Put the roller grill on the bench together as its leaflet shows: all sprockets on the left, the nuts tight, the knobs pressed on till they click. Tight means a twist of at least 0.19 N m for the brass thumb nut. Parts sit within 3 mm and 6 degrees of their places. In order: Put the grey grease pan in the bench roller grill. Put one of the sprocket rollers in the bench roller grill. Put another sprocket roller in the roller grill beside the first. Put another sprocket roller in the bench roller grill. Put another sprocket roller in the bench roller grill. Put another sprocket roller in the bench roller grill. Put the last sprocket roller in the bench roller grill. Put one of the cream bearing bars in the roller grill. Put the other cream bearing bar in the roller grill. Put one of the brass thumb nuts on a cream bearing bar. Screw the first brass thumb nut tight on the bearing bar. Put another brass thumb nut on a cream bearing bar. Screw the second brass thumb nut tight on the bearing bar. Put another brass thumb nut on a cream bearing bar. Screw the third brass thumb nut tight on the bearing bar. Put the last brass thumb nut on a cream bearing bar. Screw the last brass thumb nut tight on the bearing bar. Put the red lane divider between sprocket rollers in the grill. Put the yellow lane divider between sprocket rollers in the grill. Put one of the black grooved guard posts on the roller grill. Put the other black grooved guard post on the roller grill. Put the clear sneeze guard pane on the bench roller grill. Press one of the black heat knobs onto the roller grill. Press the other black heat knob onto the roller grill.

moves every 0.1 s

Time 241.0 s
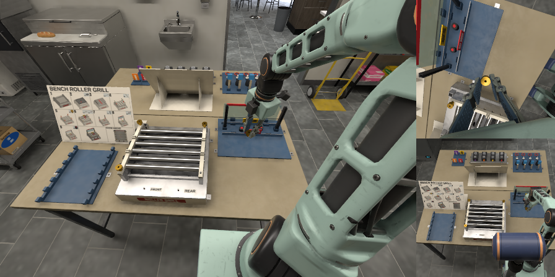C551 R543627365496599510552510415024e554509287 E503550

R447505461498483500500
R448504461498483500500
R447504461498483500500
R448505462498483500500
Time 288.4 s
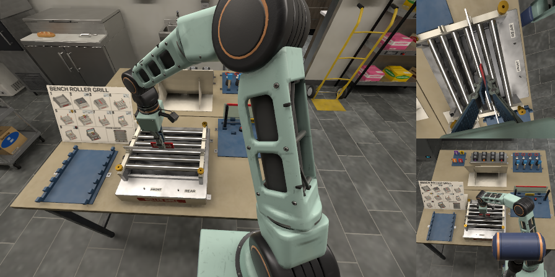C551 R457634357500600500493500400003e518521310 E503550

R500505500
R500505500
R500504500
R500504500
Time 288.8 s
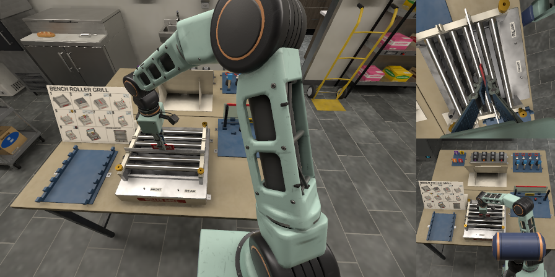C551 R457636357500600500494500400003e517522311 E503550

R500505500
R500505500
R500504500
R501504500
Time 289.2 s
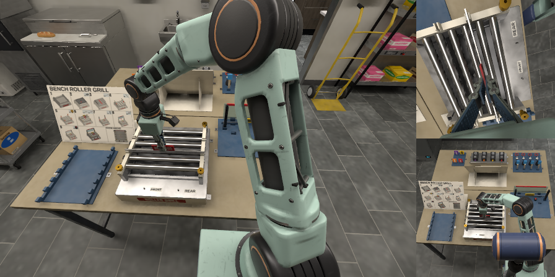C551 R457638357500600500494500400003e517522312 E503550

R501504500
hold
hold
R500500500
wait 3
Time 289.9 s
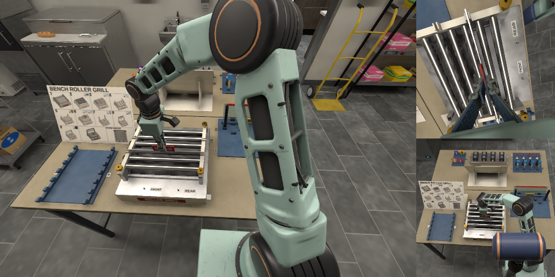C551 R457639357500600500493500400003e517522312 E503550

R500500500500500500510
R500500500500500500503
R500500500500500500510
hold
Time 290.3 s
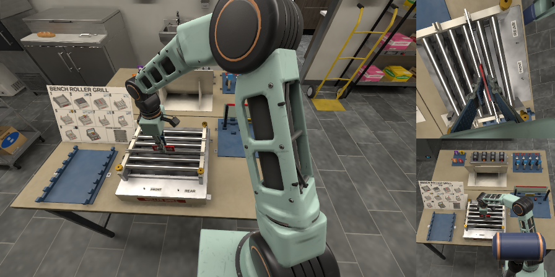C551 R457639357500600500494500400015e517522312 E503550

hold
hold
R500494500
R500480500
